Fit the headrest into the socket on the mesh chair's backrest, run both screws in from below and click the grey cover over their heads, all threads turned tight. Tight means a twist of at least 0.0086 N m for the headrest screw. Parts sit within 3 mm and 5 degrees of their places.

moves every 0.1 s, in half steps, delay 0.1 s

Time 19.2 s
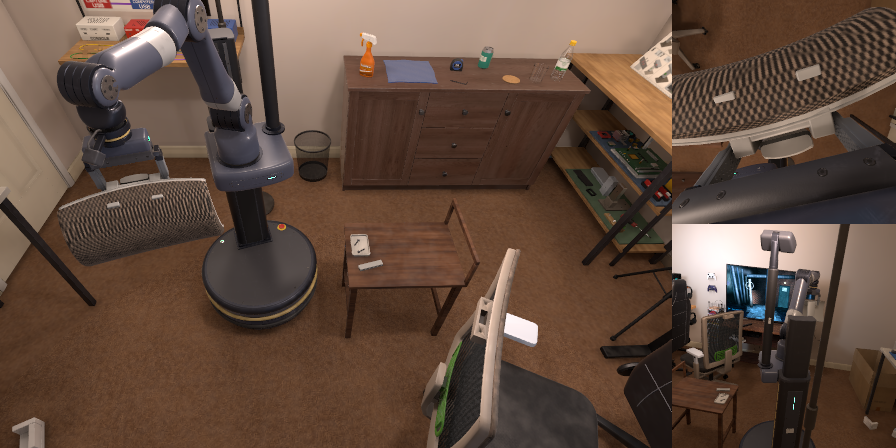C547 R400635395500600500407500464107e413577482

B560465567
B562465568
B562465569
B562465569
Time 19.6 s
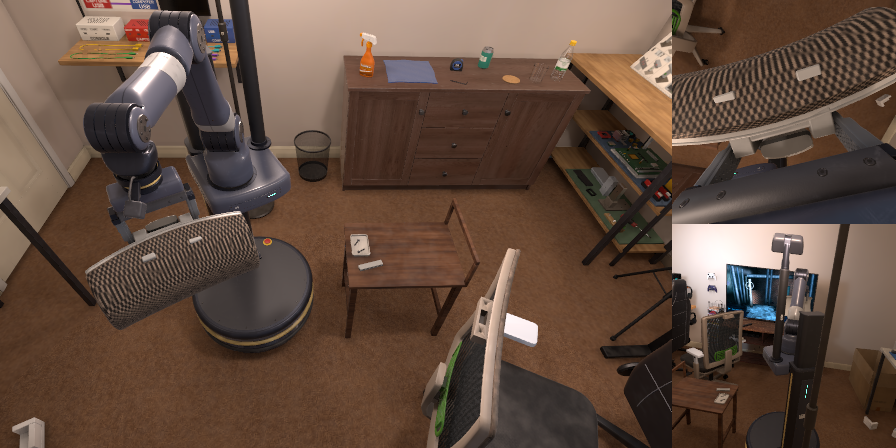C547 R425636364500600500416500446107e420577452

B563464570
B563464569
B562464569
B561465568
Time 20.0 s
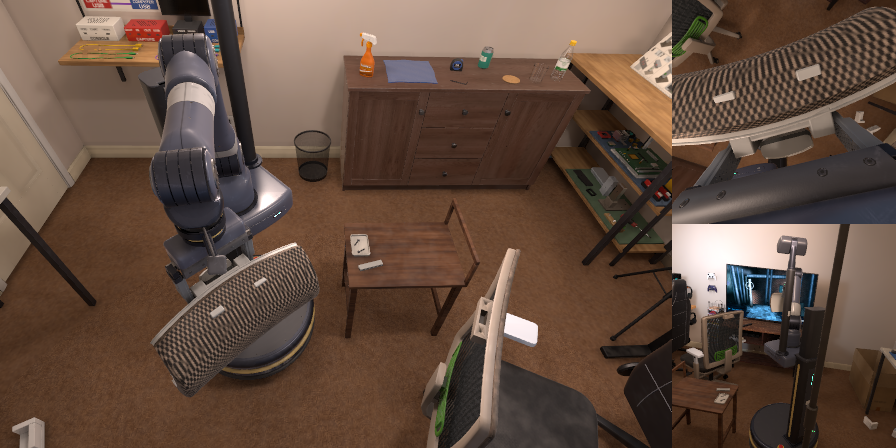C547 R457636338500600500429500429107e433577424

B559466566
B556468562
B553469559
B550471556
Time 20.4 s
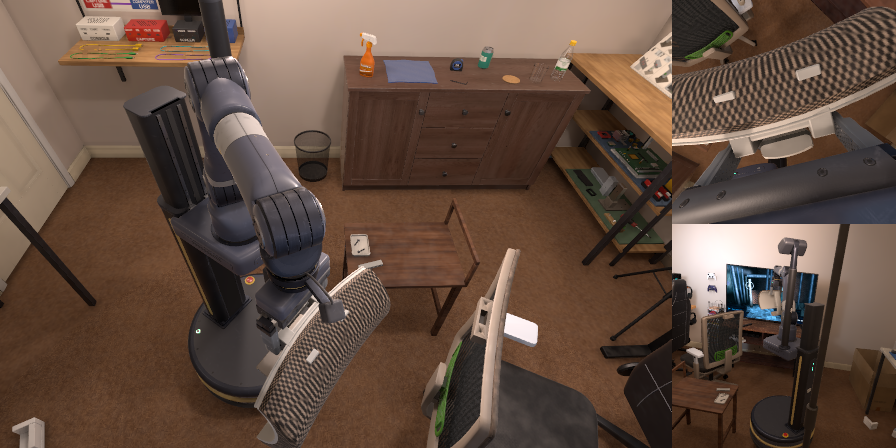C547 R491636321500600500445500417107e450577400

B547473553
B543475548
B540476544
B535478539
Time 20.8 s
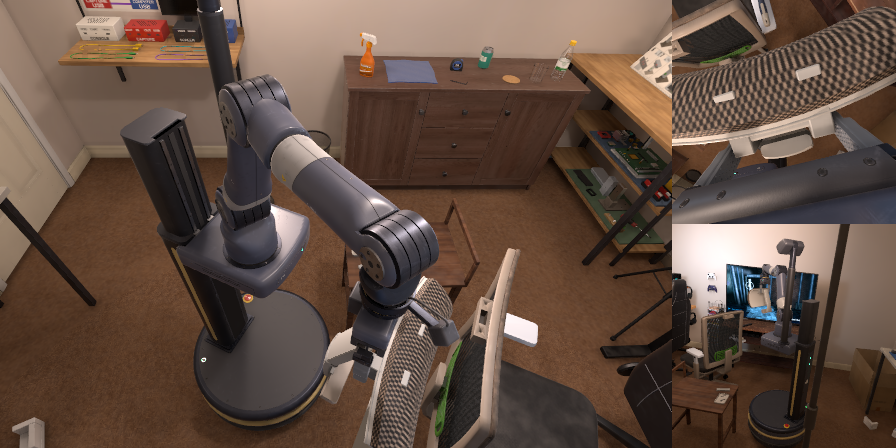C547 R520636312500600500459500409107e468577383

B530481535
B526484530
B521487524
B516490518
